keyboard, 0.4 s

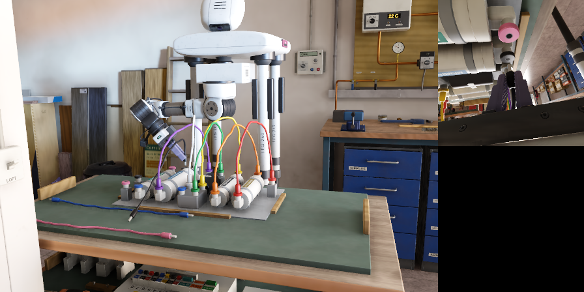R -140 305 1435, 65 76 -6, 10 0 100, 13. Base. Camera 429, 0 18 98, 100 2 0

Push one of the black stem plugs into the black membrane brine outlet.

> a1 f11 x13
